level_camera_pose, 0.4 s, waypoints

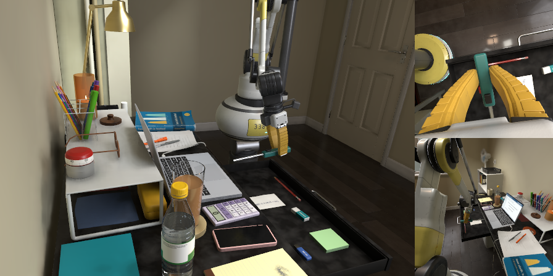R 288 464 1076, 27 96 9, 33 0 -94, 21. Camera 590, 2 37 93, 100 -5 0
R572616519527596509533500406021

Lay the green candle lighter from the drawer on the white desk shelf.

R539607533520597515563499422005
